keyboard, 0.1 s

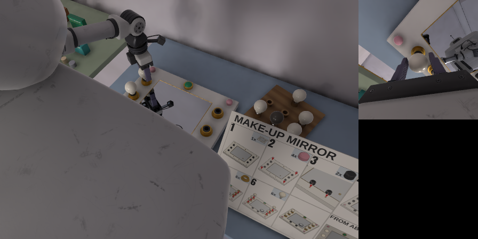R -175 703 686, 0 100 1, 50 0 -87, 54. Base. Camera 787, -5 83 55, 100 6 0

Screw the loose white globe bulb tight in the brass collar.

> q12
